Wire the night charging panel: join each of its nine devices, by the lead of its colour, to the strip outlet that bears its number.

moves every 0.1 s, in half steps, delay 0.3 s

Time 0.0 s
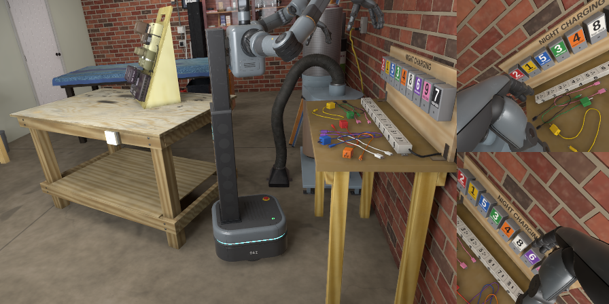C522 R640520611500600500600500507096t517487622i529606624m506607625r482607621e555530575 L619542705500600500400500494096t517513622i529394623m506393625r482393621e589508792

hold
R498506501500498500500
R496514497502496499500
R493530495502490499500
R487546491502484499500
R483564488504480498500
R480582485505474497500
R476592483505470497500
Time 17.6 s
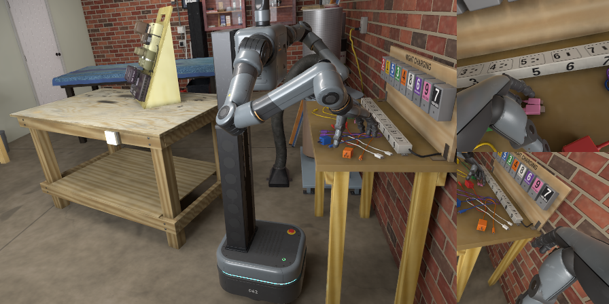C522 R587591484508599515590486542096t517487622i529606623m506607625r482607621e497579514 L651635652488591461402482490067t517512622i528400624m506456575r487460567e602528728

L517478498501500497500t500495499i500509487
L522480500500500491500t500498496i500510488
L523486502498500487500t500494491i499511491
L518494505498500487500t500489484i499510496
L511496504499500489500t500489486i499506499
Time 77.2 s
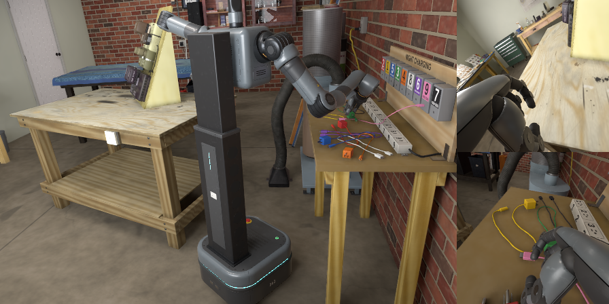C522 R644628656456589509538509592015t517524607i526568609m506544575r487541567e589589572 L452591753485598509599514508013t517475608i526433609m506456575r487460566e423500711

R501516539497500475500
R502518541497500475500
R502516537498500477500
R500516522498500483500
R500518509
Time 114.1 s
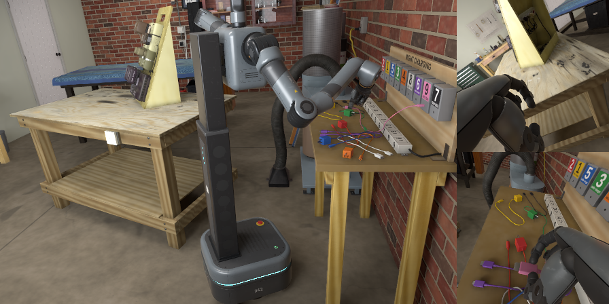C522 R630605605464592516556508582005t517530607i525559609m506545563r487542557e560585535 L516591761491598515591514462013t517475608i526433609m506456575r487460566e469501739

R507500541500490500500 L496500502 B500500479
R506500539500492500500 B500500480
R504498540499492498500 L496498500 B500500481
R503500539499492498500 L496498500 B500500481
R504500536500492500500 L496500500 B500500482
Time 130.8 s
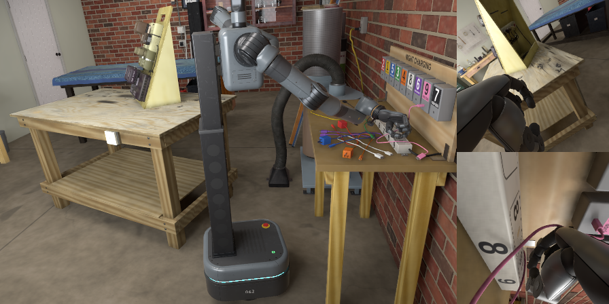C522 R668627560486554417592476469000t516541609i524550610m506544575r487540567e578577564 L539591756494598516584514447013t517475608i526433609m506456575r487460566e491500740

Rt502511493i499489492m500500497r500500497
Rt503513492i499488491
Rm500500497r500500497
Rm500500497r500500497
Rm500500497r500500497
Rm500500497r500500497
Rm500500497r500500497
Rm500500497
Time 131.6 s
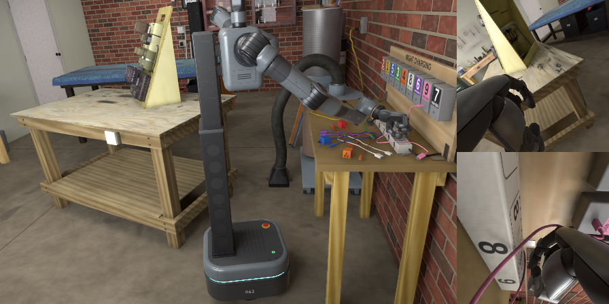C522 R668627560486554417592476469000t515543607i524549608m506544571r487540563e578577564 L539591756494598516584514447013t517475608i526433609m506456575r487460566e491500740

Rm500500497r500501498
Rm500500497r500501498
hold
Rm500501498r500501499
Rr500501499
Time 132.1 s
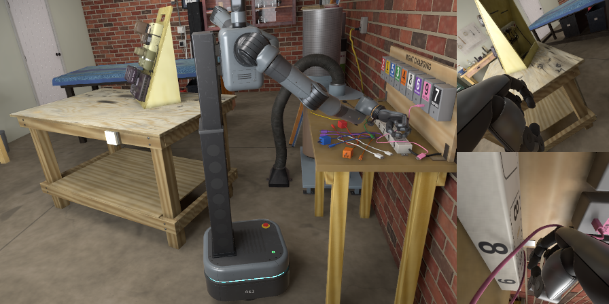C522 R668627560486554417592476469000t515543607i524549608m506544566r487541558e578577564 L539591756494598516584514447013t517475608i526433609m506456575r487460566e491500740

Rr500501499
hold
Rr500501500
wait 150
R500498500502500499500
R497492499504498498500t503508495i499492494m500500501r500499501
R493486499504494500500t502497499i500503498m500499505r500498504
R487474500508490503500t502487501i502515500m500498508r500498507e489498445
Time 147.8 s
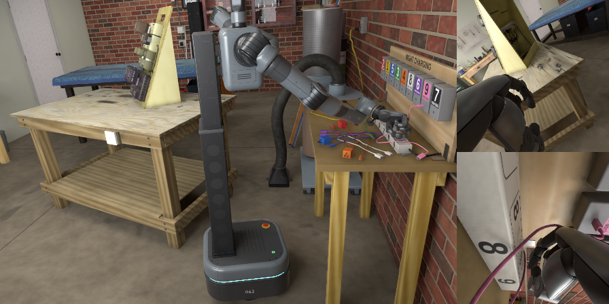C522 R668626561486555417592476469000t515543607i524549608m506545563r486543557e578577563 L539591756494598516584514447013t517475608i526433609m506456575r487460566e491500740

R480460501515486504500t502484501i502517501m500500506r500500507
R476448501520482506500m500500506r500500506
R472440498525478506500m500500505r500499504
R479442499529472506500i500502500m500500504
R489454496533468508500
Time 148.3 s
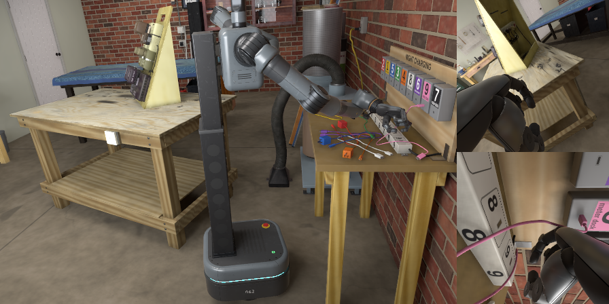C522 R665620561493562422595480476007t517530607i525563609m506544570r487541564e576577552 L539591756494598516584514447013t517475608i526433609m506456575r487460566e491500740

R500468491536464509500
R511482486540460509500
R518494482542458509500e463474438
R524502480545458510500
R525508479542460509500
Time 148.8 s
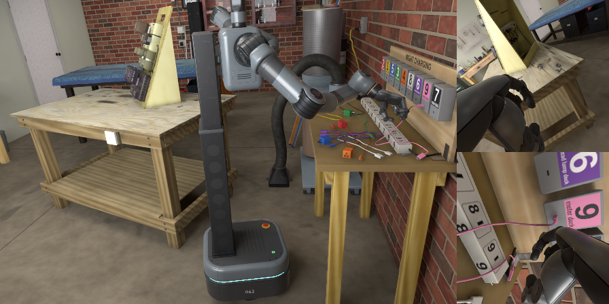C522 R663608560510585448600491504013t517526608i526567609m506544575r487540567e563574528 L539591756494598516584514447013t517475608i526433609m506456575r487460566e491500740

R524516482539464508500
R520526486532470507500
R514532489525476506500
R509534491517484503500
R505532496512490501500
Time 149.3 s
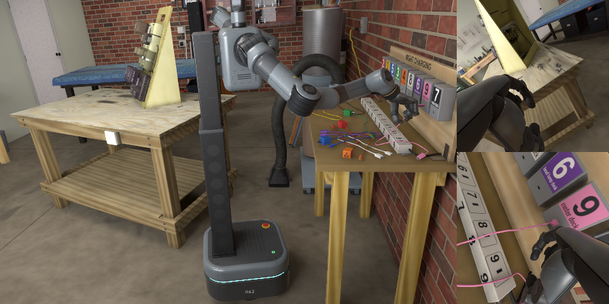C522 R669610557515597483594492534013t517526608i526567609m506544575r487540567e558568518 L539591756494598516584514447013t517475608i526433609m506456575r487460566e491500740

R500526500507494501500
R500516500
R499510498
hold
hold
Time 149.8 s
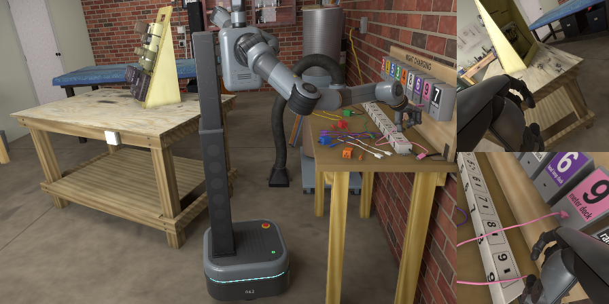C522 R670618556514599496589489544013t517526608i526567609m506544575r487540567e558567517 L539591756494598516584514447013t517475608i526433609m506456575r487460566e491500740

hold
R500506500
R500514500501500502500
R497526499
R499534498501498502500
R498536496499498503500
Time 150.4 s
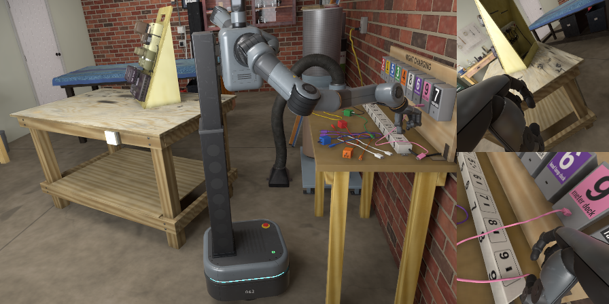C522 R670620556514599496589489544013t517526608i526567609m506544575r487540567e558568518 L539591756494598516584514447013t517475608i526433609m506456575r487460566e491500740

R501532497
R499526498
R497520499
R499512498
R500508500
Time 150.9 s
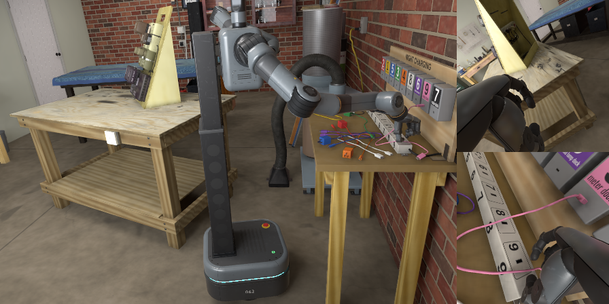C522 R670629556512599497589491545013t517526608i526567609m506544575r487540567e558570520 L539591756494598516584514447013t517475608i526433609m506456575r487460566e491500740

hold
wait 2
Rt500505500i500495500
hold
Ri500495500
Ri499495500
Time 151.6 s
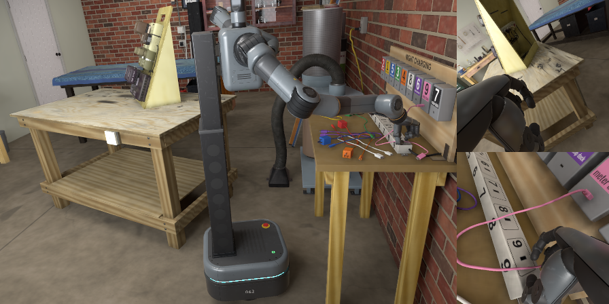C522 R670631555512599497589491545013t517526607i526567609m506544575r487540567e558571521 L539591756494598516584514447013t517475608i526433609m506456575r487460566e491500740

Rt500501501i499495500
R500502500t500501501i500495500
Rt500502501i500495500
Rt500503500i499495500
Rt500504500i499495500
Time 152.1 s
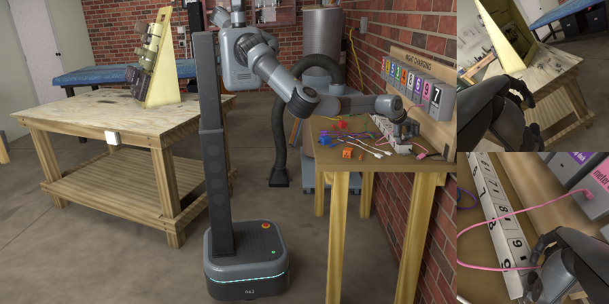C522 R670631555512599497589491545004t517531607i525559609m506544575r487540567e558571521 L539591756494598516584514447013t517475608i526433609m506456575r487460566e491500740

Rt500504500i499495500
Rt500504500i499495499
Rt500504501i499495499
Rt500504500
Rt500505500
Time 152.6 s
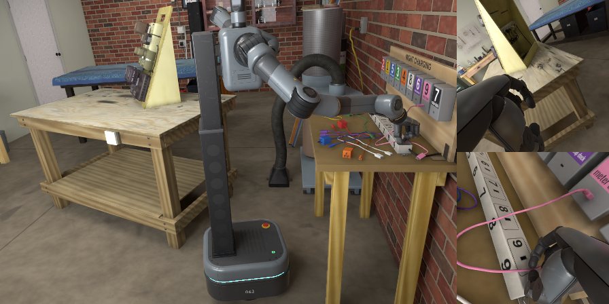C522 R670631555512599497589491545000t517535607i524552609m506544575r487540567e558571521 L539591756494598516584514447013t517475608i526433609m506456575r487460566e491500740

Rt501502499i500497498
Rt501506497i499493495m500500497r500500498
Rt501509495i499490493r500500497
Rt501510495i499490493m500500497
Rm500500497r500500497
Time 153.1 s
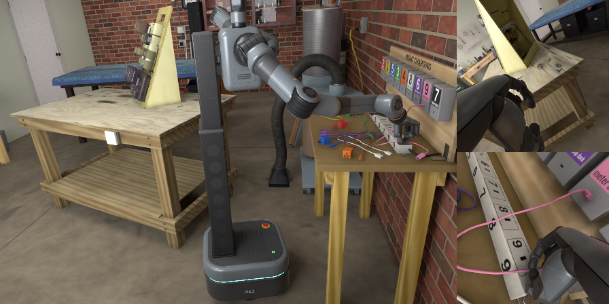C522 R670631555512599497589491545000t517537608i524550610m506544575r487540567e558571521 L539591756494598516584514447013t517475608i526433609m506456575r487460566e491500740

Rm500500497r500500497
Rm500500497
Rm500500497r500500497
Rm500500497 L502500499
Rm500500497r500500497
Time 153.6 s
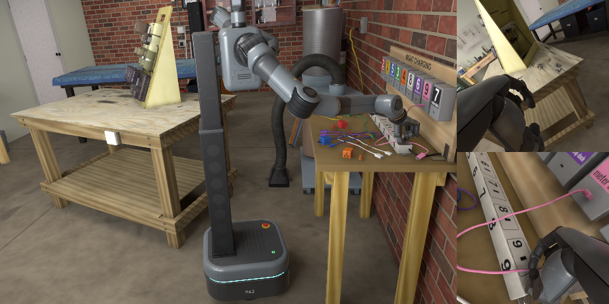C522 R670631555512599497589491545000t517537608i524550609m506544570r487540562e558571521 L539591756494598516584514447013t517475608i526433609m506456575r487460566e491500740

Rm500500497r500501497 L500500500
R500500500m500500497
R500498500m500501498
R502490499r500501499
R501480497r500502499
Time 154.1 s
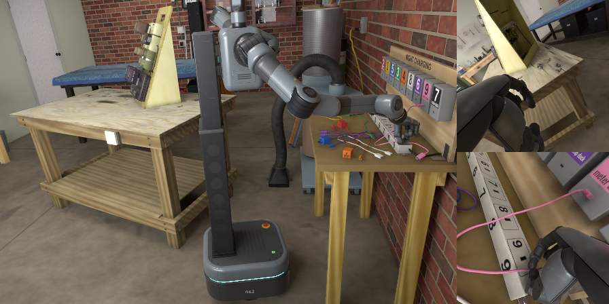C522 R670631556512599497589491545000t517537608i524549609m506544565r487541557e558571521 L539591756494598516584514447013t517475608i526433609m506456575r487460566e491500740

R500470496
R498462492
R497456490
R498454487
R499452485
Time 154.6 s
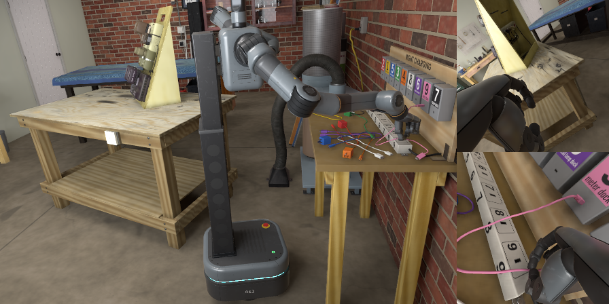C522 R670626555512599497589491545000t517537608i524549609m506545564r486543556e558570519 L539591756494598516584514447013t517475608i526433609m506456575r487460566e491500740

R498450486
R496448491
R492448497
R487448504
R484446512
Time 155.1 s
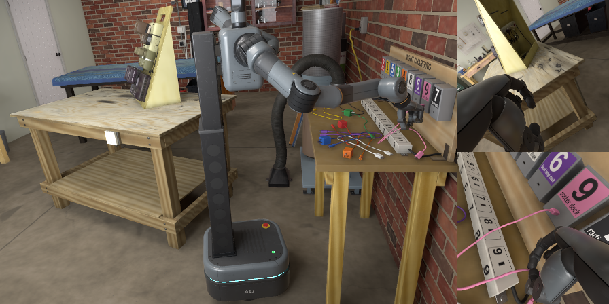C522 R669613551512599497589490545000t517537608i524549609m506545564r486543556e557564515 L539591756494598516584514447013t517475608i526433609m506456575r487460566e491500740

R481446516
R482446518
R482446518
R484448517
R486458513
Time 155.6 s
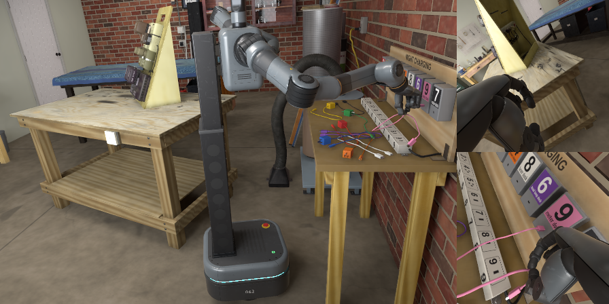C522 R665598554512599496589490545000t517537608i524549609m506545564r486543556e555559511 L539591756494598516584514447013t517475608i526433609m506456575r487460566e491500740

R489470510
R494482505
hold
R500500500
hold
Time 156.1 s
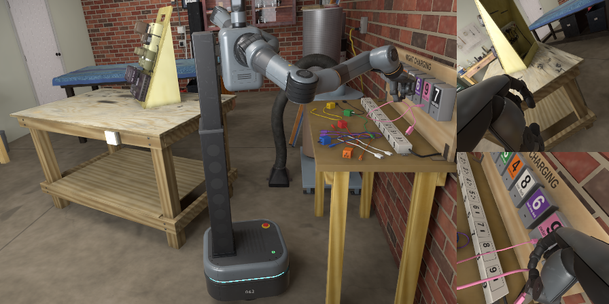C522 R661587557512599496589491545000t517537608i524549609m506545564r486543556e554555509 L539591756494598516584514447013t517475608i526433609m506456575r487460566e491500740

hold
hold
hold
hold
hold
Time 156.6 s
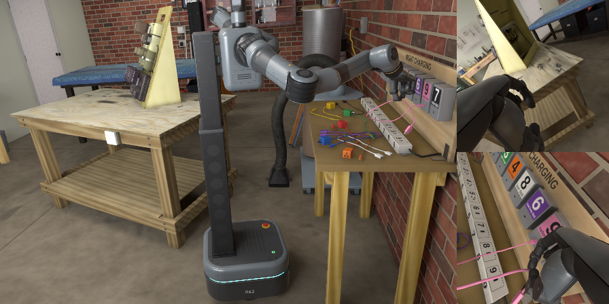C522 R661587557512599496589491545000t517537608i524549609m506545564r486543556e554555509 L539591756494598516584514447013t517475608i526433609m506456575r487460566e491500740

hold
hold
hold
hold
R498498501500504500500
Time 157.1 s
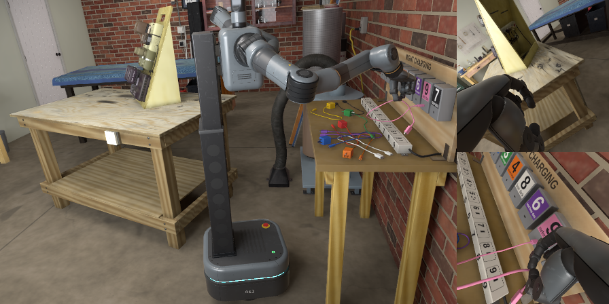C522 R661587557512599496589491545000t517537608i524549609m506545564r486543556e554555509 L539591756494598516584514447013t517475608i526433609m506456575r487460566e491500740

R495496503500506500500
R490492507500510500500
R486488509500516500500
R482484513500522500500e496496497
R479482517500526500500
